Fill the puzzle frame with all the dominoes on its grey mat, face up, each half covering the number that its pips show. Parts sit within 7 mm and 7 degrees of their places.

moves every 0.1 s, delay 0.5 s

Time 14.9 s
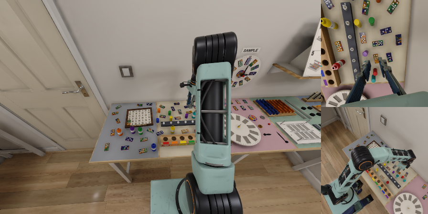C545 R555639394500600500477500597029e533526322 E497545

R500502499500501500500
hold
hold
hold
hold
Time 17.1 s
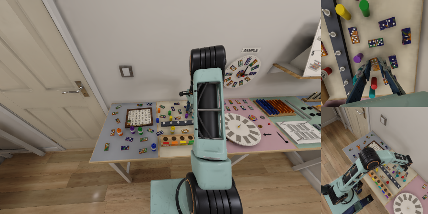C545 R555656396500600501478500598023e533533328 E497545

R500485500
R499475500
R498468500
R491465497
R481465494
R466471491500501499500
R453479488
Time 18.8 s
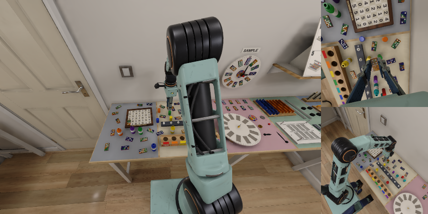C545 R511632383501600501482499598023e515517308 E497545

R441515484500501501500
R443523484500502501500
R450528486
R460530489
R475525493501501501500
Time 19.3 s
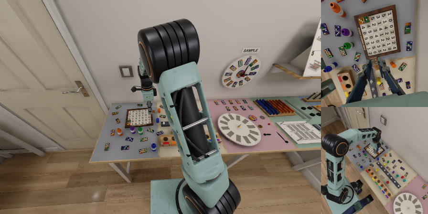C545 R474633373501600500485500599023e500518302 E497545

R488518496
R497510499
R499505500
hold
hold
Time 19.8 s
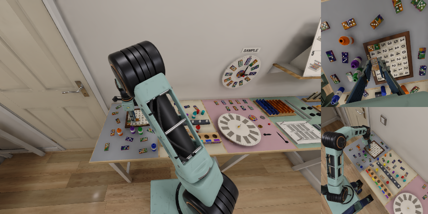C545 R450647366501600500488500599023e486527304 E497545

hold
hold
hold
R500501501
R500502502
R500504502
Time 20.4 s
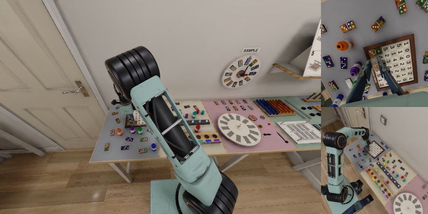C545 R449650365500600501488499599023e485529304 E497545

R500506501
R500506500
R500504499
R499502499
R499501498
R499500499
R499500499500500500506
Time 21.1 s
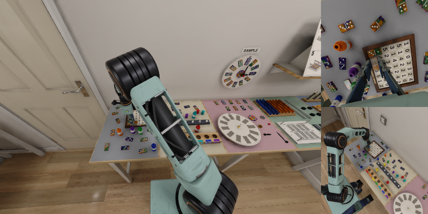C545 R449652366500600501488499599023e485530305 E497545

R500500500
hold
hold
hold
hold
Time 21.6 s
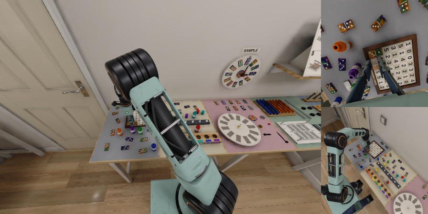C545 R449653365500600501488499599023e484530305 E497545

R500493500
R500485500
R503475500
R508469499
R521466497500499500500
R535469494
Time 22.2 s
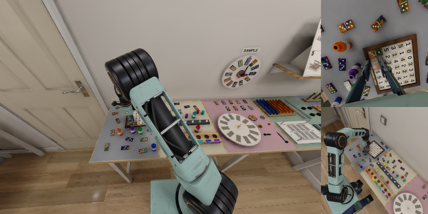C545 R449653365500600501488499599029e484529305 E497545

R548475493
R556485492499499499500
R559493491499498499500
R561498491
R560500491499499499500
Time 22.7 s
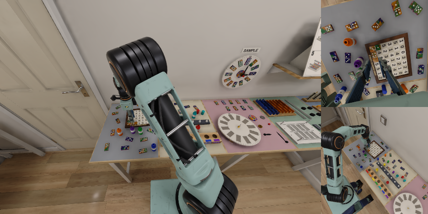C545 R455638365500600501487499599029e494519298 E497545

R561500491499498499500
R560500491
R559500491500499500500
R560500491500499499500
R560500491500499499500
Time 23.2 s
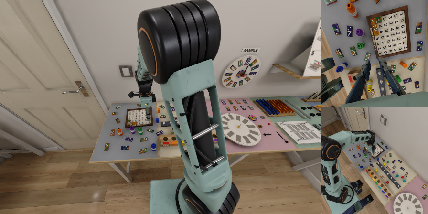C545 R486632360500600501485499599029e510510292 E497545

R557500491
R552501492499499499500
R539504494
R525508496500499499500
R512515498
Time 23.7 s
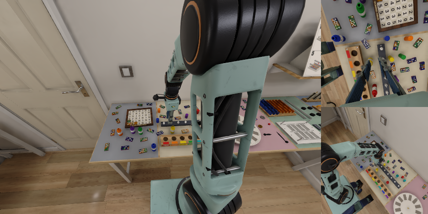C545 R519632355500600501482499598029e522505287 E497545

R504520500
R500519501
R500514500500500500500
R500509500
R500505500
